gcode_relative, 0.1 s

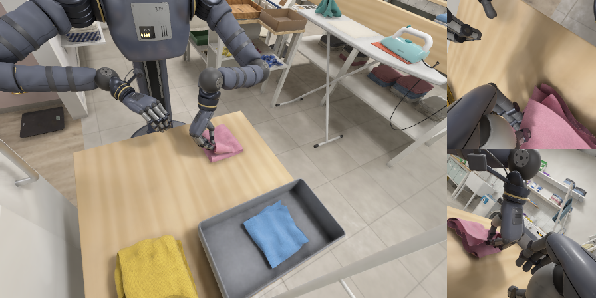R 415 -72 877, 47 32 -82, 68 47 57, 30, tips 15 24 124, 21 69 125, 4 69 125, -12 70 122, -28 72 109. L 510 64 830, 39 39 -83, -4 91 41, 0, tips 14 -38 122, 22 -49 125, 4 -50 127, -12 -47 122, -28 -50 109. Base. Camera 926 -160 1389, -52 36 -77, 44 89 12

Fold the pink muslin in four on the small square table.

T1 G91 G1 X0.0 Y0.0 Z0.0 A0.0 B0.0 C0.0 S30.3
T2 G91 G1 X-1.2 Y-1.6 Z0.1
